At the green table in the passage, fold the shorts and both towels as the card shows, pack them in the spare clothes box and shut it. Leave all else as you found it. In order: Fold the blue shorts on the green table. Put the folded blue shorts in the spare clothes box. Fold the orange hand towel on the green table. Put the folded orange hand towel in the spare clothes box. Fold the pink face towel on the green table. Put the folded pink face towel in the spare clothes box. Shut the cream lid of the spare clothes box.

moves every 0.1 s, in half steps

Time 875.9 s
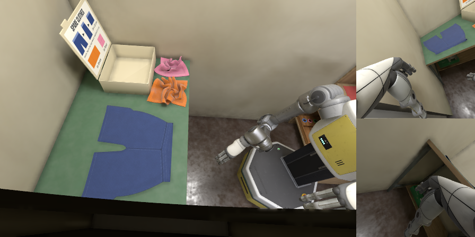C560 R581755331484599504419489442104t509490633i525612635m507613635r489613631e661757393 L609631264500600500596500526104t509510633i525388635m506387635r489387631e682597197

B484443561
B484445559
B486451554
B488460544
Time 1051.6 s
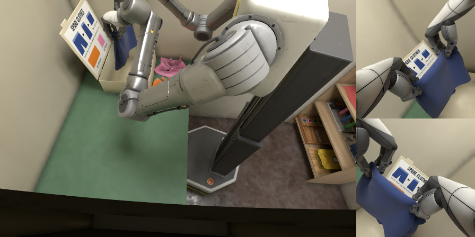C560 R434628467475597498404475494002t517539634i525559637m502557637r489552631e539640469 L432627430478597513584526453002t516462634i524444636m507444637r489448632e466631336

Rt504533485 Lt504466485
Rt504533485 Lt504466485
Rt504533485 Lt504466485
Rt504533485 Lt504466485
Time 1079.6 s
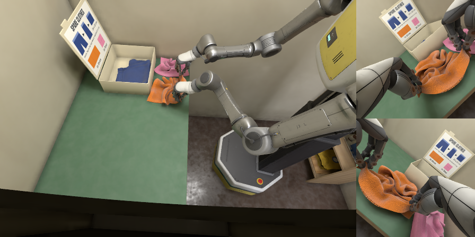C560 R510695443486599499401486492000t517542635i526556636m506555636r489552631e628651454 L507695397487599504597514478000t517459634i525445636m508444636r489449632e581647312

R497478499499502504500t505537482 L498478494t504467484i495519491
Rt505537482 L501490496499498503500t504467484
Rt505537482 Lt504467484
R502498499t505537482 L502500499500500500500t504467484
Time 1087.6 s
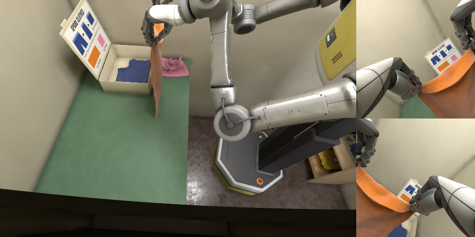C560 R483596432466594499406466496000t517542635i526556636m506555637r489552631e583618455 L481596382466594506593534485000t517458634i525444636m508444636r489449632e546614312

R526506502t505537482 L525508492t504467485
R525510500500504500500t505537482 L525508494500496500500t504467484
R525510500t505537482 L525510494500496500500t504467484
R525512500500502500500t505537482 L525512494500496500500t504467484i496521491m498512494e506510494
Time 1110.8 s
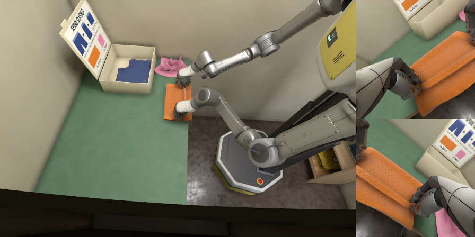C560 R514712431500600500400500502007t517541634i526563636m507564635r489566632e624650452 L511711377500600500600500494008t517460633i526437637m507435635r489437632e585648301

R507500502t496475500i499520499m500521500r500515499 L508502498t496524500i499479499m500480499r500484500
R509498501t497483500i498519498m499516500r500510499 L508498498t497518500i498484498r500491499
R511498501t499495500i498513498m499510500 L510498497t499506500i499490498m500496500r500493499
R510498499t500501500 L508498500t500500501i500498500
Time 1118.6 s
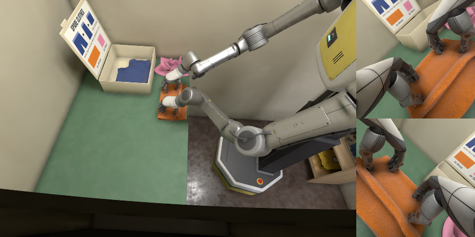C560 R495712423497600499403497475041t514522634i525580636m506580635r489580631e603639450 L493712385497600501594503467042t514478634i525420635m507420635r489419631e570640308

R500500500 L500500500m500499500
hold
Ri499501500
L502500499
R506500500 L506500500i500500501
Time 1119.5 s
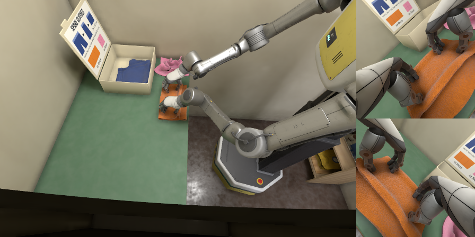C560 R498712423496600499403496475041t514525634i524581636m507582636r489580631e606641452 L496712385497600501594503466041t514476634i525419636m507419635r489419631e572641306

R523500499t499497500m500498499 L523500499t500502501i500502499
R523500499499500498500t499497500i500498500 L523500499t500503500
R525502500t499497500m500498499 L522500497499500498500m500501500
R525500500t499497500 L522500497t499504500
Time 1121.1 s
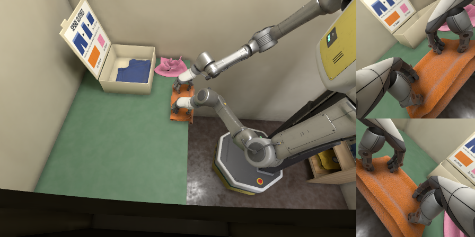C560 R515712422498600500403498475042t514522634i525580636m506579635r489580631e622647458 L513713385498600500594502466042t514478634i525420635m506421635r489419631e581646300

Lm501500500
Lt500502501
hold
hold
R506500498501500496500i499499499 L506498500499500496500m500499500
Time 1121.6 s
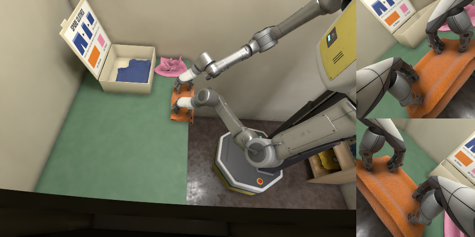C560 R515712422499600500403499475042t514522634i525580636m507580635r489580631e622647458 L513713384499600500594501467041t514478635i525420635m507420635r489419631e581646300

R510498499503500491500 L508498500497500490500
R512498498503498489500t500498500 L511498501496500489500
R512498498503498489500i500499500 L513498500496500489500
R514498498501500491500 L515498500498500492500i499501500m500501500
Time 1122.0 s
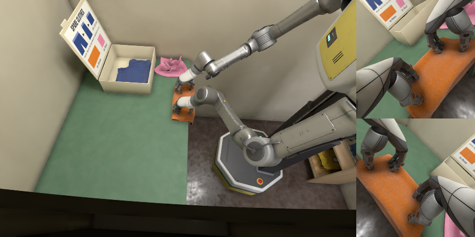C560 R517712422506600502403506475043t514520634i524580635m507580635r489580631e620646459 L516712385506600498594493467044t514480635i525420635m507419635r489419631e579645300

R514498498t500501500 L514498498499500496500t500500499
R516498499501500496500m499500500 L516498499499500496500t500499499
R516498499 L516500499
R515500500 L515500500t500499500i500502500
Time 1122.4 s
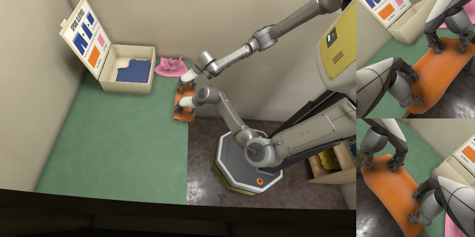C560 R520712422508600502404509475043t514521634i525580635m506580635r489580631e621646459 L519712384508600497594491467043t514479634i524419636m506420635r489419631e580645300

R515500500501500497500m500499500 L515498500499500498500m500501500
R515500500 L515498500499500496500
R512500498i501498500 L512500498
R508500500499500498500
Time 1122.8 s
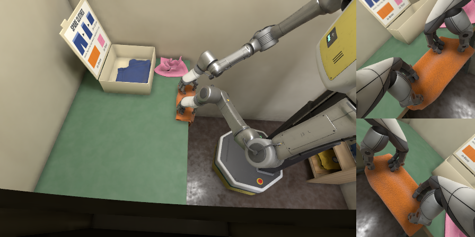C560 R523712422509600503404510475042t514521634i525579635m506580635r489580631e623646460 L521712384510599497594490467042t514479634i525420636m506420635r489419631e581646300

hold
Lm500501500
Ri500499500m501499500
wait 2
Rm500499500
Ri499500500
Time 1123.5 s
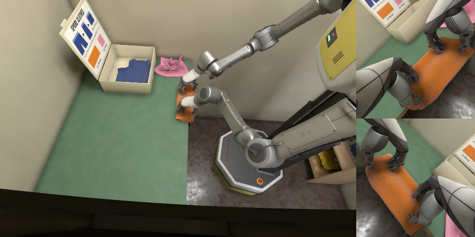C560 R523712422510599502404510475042t514521634i525579635m507580635r489580631e623646460 L521712384510599497594490467042t514479634i525420636m506420635r489419631e581646299

R497500499 L500500500
R494500500 L496500499
R490498501 L489500499i500501499
R485498500 L487500500
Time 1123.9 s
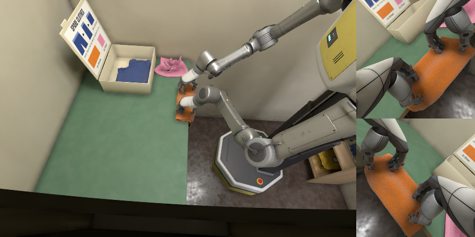C560 R522711422510599502404510475040t514521634i525578635m507578635r489580631e622646460 L520712384510599497594490467040t514479634i525423635m506422635r489420631e580645300

R485500500 L485500500m500499501
R485500500i500502501m500502501 L485498500i501498500m500498501
R484498501 L485498500i501498501
R484498501i500503501m499503501 L485500500i501497501m500497501e483490507
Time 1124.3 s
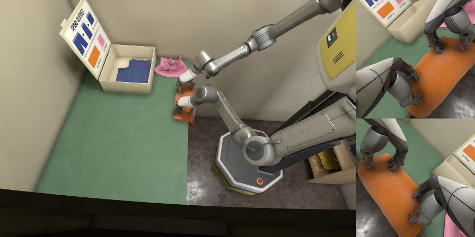C560 R518711422510599502404511475040t514521634i525578636m507578635r489580631e618645459 L516712384510599497594490467040t514479634i525422635m507422635r489420631e579644301

R484500501i500503500 L484500501i500497501m500497501
R483500499i500504500m499503500 L484498501m500496501
R485500498m500503500 L485500500
R485500500 L485500500
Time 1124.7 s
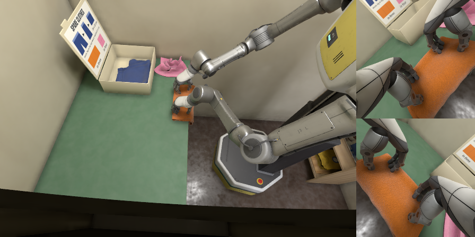C560 R514712422510599502404511475041t514522634i524579635m506579635r489580631e615644457 L513712385510599497594490467041t514479634i525421635m507421636r489419631e576643302

R486500502m500503501 L484498501i500497500
R485500500m500503501 L483500499m500496500
R485500500i501503500 L485500500
R487500500m501503501 L487500500i500498501
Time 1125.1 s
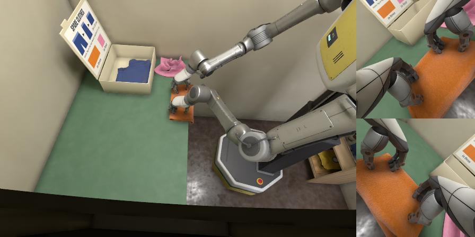C560 R511712423510599502404510475042t514522634i525580635m506580635r489580631e612642456 L509712385510599497594490467043t514479634i525420635m507420635r489419631e574642304

R487500500 L489500499
R489498499 L489500499
R492498500 Li499499500
Rm500502501
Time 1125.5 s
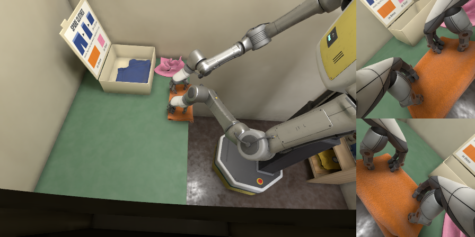C560 R509711423510599502404510475043t514522634i525580635m507580635r489580631e610641455 L507712385510599497594490467043t514479634i525420636m507419635r489419631e573641305

L500500500m500498501
R502500499 Li500499500
hold
Lm500499501
R502498499t500498500i500504501m499503500r500502500 L502496499t500502500i500497500m500497501r500498500
R504486499499500504500t499495500i499508501m499507500r500506500 L504486499501500504500t499505500i500493500m500492500r500495500
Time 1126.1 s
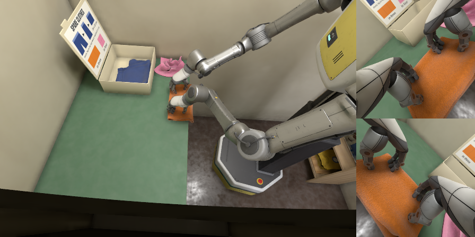C560 R509711422510600502404510475045t514521634i525582636m506581636r489581631e610641455 L507711385509600497594490467044t514479634i524419635m507419636r489419631e573641305

R506474500499500509500t499492500i499512500m499512500r500509500 L506474498503500510500t499508500i500488500m499487500r500492500
R508470500497500511500t498490500i499515499m500513499r500511500 L508470500504500511500t498510500i500487500m499484499r500490500
R512472498496500514500t498489499i500510499m500510499r500511500 L512472498504500511500t498511500i500490500m500490500r500489500
R515480500497500516500t498488500i501507500m501508500r500511500 L512478498504500513500t498511500i500492500m501493500r500489500
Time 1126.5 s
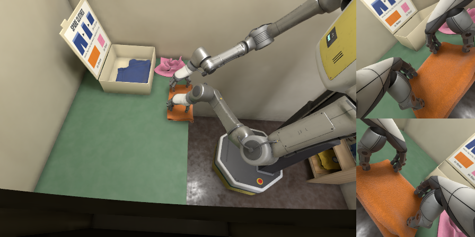C560 R510705422500600500403500475071t512509634i524597635m506596635r489594631e615643458 L508706385501600500594499467071t512491634i525405636m506403635r489406631e576642301

R515488502497500516500t498489500i501506500m501507500r500510500 L514486498505500515500t498511500i500493500m501494500r500489500
R517492501495500516500t499493500i500504500 L518492497505500517500r500493500
R523494499495500516500m500503500 L522494497507500517500m500497500e526512482
R527494500495500518500 L527494498507500517500
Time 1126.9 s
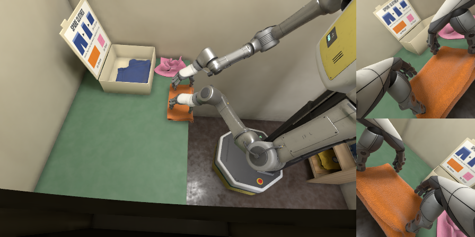C560 R513704422488599497404487475085t510501634i525602635m507602635r489602631e625647460 L511704384488599504594512467086t510500634i525399636m507398635r489398632e581645297

R528494502495500518500 L529494497507500517500
R530496503495500518500 L531496499508502518500
R532498503496500520500 L533498498506500519500
R534498500496500520500 L532500496506500519500
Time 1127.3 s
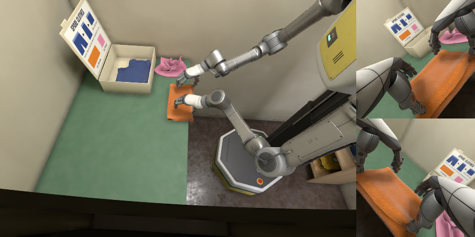C560 R519703423474596493407473476085t510501634i525602635m507602635r489602631e637651459 L517703384475596509591527468086t510500634i525399636m507398636r489398632e590649293

R532498501495500518500 L530500497506500519500
R530500501495500518500 L530500497508500518500
R528502504496500520500 L529502497508500518500
R528504502496500520500 L526504496506500519500e529508493
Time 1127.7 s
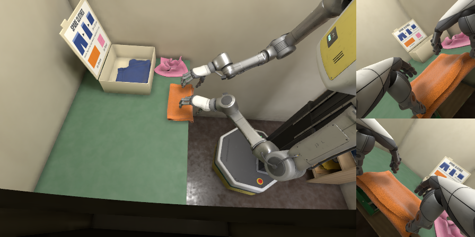C560 R525703424460591490412459477085t510501634i525602635m507602635r489602631e649655456 L523703384461591513586541470086t510500634i525399636m507398636r489398632e600652291

R526506502495500518500 L524504497506500519500
R525508500493500519500 L524508497508500518500
R523510501495500518500 L525510499507500517500
R523510501495500516500 L524510497507500515500
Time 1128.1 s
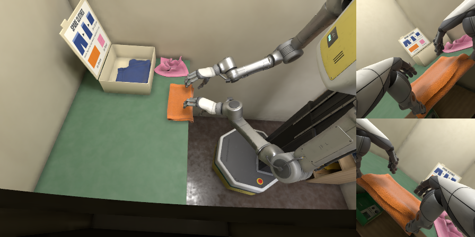C560 R529704424448584486419446479085t510501634i525602635m507602635r489602631e659657450 L528704384449584518580554472086t510500634i525399636m507398636r489398632e606654290

R521510502497500516500 L520508498507500515500
R520510504497502516500 L520512498505500515500
R521512502496500514500 L520512498505502515500
R520510502496500514500 L518510498504502513500
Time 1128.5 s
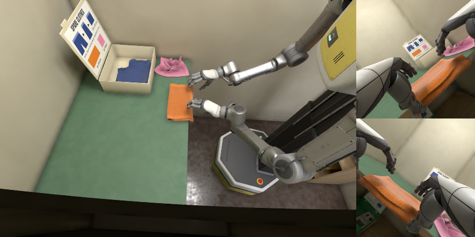C560 R533706424439577484425437480085t510501634i525602635m507602635r489602631e664658444 L532707383440577521573564474086t510500634i525399636m507398636r489398632e608654289

R517510501497500511500 L516508499504500511500
R509504501498500507500 L510506499
R504500501 L504502499503500501500
hold
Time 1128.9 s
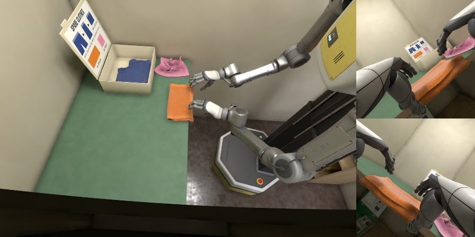C560 R535707425435574483428433481085t510501634i525602635m507602635r489602631e666658442 L533708384437574523570567475086t510500634i525399636m507398636r489398632e608654290

hold
R497496503501502497500t500502500i500498500m500498500r500498500
R494494506502504493500t501505500i500494500m500495500r500495500
R492492507503504489500t501508500i500491500m500492500r500491500
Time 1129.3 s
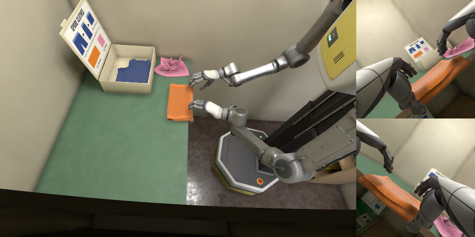C560 R534707426438577485425436482079t511504634i525598635m507599635r489599631e665658442 L533708384437574523570567475086t510500634i525399636m507398636r489398632e608654290

R490492507503502489500t502510500i500489500m500490500r500490500
R488492508503502489500t502511500i500489500m500489500r500489500
R488494508504504486500t501509500i500495500m500495500r500495500
R490494507504504486500t501504500i500495500m500495500r500495500
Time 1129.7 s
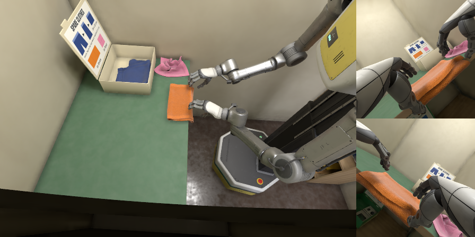C560 R531706427446583488419444482056t513515634i525587635m507588635r489588631e663658445 L533708384437574523570567475086t510500634i525399636m507398636r489398632e608654290

R490494507504504486500t500503500m500496500r500497500
R488496508503506484500t500505500i500495500m500497500
R487496506503506484500t500499500i500499500r500499500
R487496504502504485500t500503500i500498500m500498500e472496523
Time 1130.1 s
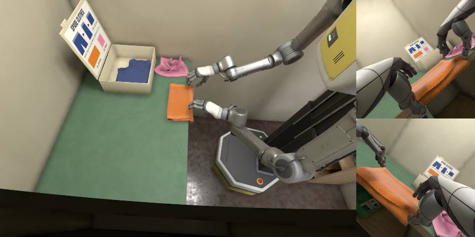C560 R529706429455589492412455485050t513518634i525583635m507585635r489585631e658657448 L533708384437574523570567475086t510500634i525399636m507398636r489398632e608654290

R487498506502504485500t500499500i500501500m500499500
R487500506503504484500
R489504505504504486500
R489506504502502487500t500499500
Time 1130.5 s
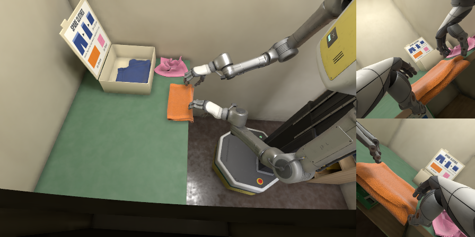C560 R526707431465594495407465486050t513518634i525584635m507584635r489585631e652656451 L533708384437574523570567475086t510500634i525399636m507398636r489398632e608655290

R490508503502502487500
R492510502503502489500
R494512500501502491500
R496510499500502494500
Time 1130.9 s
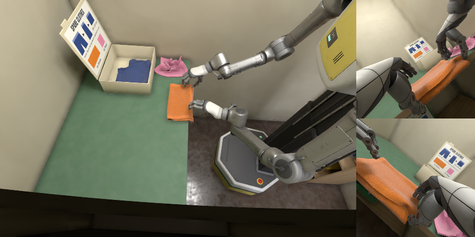C560 R524710431473596497405473487051t513517634i525584635m507584635r489585631e647655453 L533708384437574523570567475086t510500634i525399636m507398636r489398632e608655290

R497510499501500496500
R500506500
R502500499500500500500
R502498499
hold
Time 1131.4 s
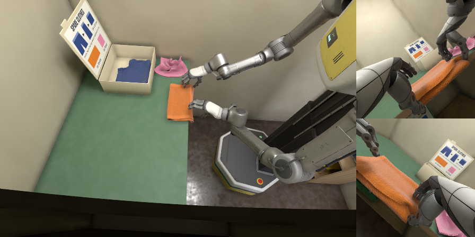C560 R524711431475597497404474487051t513517634i525584635m507584635r489585631e646655453 L533708384437574523570567475086t510500634i525399636m507398636r489398632e608655290

Rt500502500i500499500m500498500r500498500
Rt501505500i500495500m500495500r500495500
Rm500495500
Rt501504500i500495500m500495500r500495500
Rt501504500i500495500m500495500r500495500
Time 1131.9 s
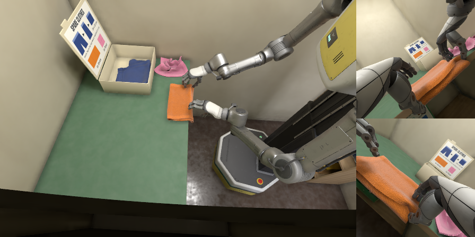C560 R524711431474597497404474487040t514522634i524578635m506578635r489580631e646655453 L533708384437574523570567475086t510500634i525399636m507398636r489398632e608655290

Ri500495500m500495500r500495500
Rt501503500i500495500m500495500r500495500
Rt501503500i500495500m500495500r500495500
Rt501504500i500495500m500495500r500495500
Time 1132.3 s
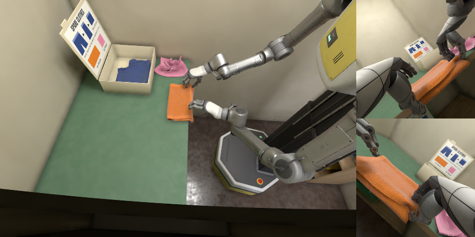C560 R524711431474597497404474487031t514525634i524573635m506573635r489574631e646655453 L533708384437574523570567475086t510500634i525399636m507398636r489398632e608655290

Ri500495500m500495500r500495500
Rt501504500i500495500m500495500r500495500
Rt501504500i500495500m500495500r500495500
Ri500495500m500495500r500495500
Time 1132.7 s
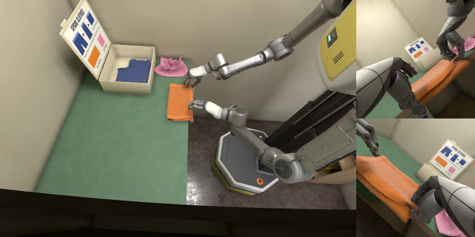C560 R524711431474597497404474487021t515530634i525567635m506566636r489568631e646655453 L533708384437574523570567475086t510500634i525399636m507398636r489398632e608655290

Rt501504500i500495500m500495500r500495500
Rt501504500i500495500m500495500r500495500
Ri500495500m500494500r500495500
Rt501504501i500495500m500494500r500495500
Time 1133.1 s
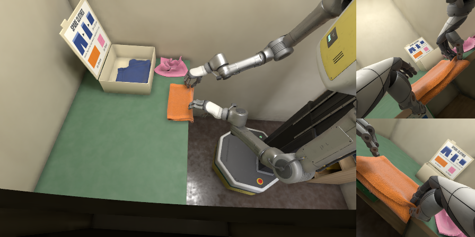C560 R524711431474597497404474487009t516534634i525560636m506559636r489561631e646655453 L533708384437574523570567475086t510500634i525399636m507398636r489398632e608655290

Rt501504501i500494500m500494500r500495500
Rt501505500i500494499m500494499r500495500
Rt501507499i500493499m500494499r500495500
Rt501508499r500495500
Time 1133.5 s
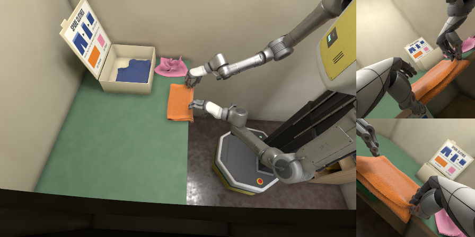C560 R524711431474597497404474487002t516536635i525555636m507554636r489555632e646655453 L533708384437574523570567475086t510500634i525399636m507398636r489398632e608655290

Rt501505499m500498499r500496500
Rt502516495i498492497m499494497
Rt503529489i496485494m499490495
Rt505537483i494480491m499487493
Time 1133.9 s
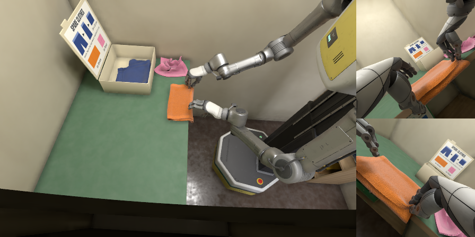C560 R524711431474597497404474487000t516538635i526553636m507554636r489552632e646655453 L533708384437574523570567475086t510500634i525399636m507398636r489398632e608655290

R500500500t505536484i494481491m499488494
Rt505536484
Rt505536484m497488494
R500500500t504535484i494481491
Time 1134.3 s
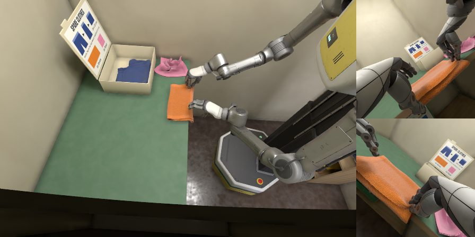C560 R524711431474597497404474487000t517540635i526554636m508554636r489552632e645655453 L533708384437574523570567475086t510500634i525399636m507398636r489398632e608655290

Rt504535484
Rt504535483i494480490
Rt504535484
R501500497t504535484
Rt504535484
Rt504534484
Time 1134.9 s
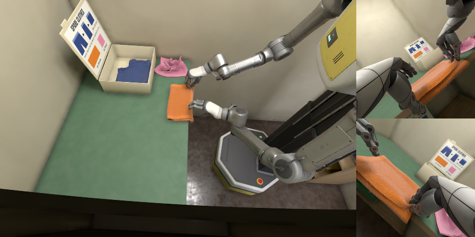C560 R524712431474597497404474487000t517541635i526555636m509554637r489552632e645655452 L533708384437574523570567475086t510500634i525399636m507398636r489398632e608655290

Rt504534484
Rt504534484
Rt504534484
Rt504534484
Rt504534484
Rt504534484
Rt504534484
Rt504534484
R500494500t504534484
R503490501t504534484
R503488501t504534484
R502488499t504534484
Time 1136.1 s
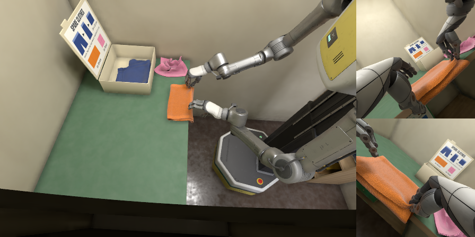C560 R524710431474597497404474487000t517541635i526555636m509554637r489552632e645655453 L533708384437574523570567475086t510500634i525399636m507398636r489398632e608655290

R504486499t504534484
R504486499t504534484
R504486499t504534484
R504486501499500498500t504534484
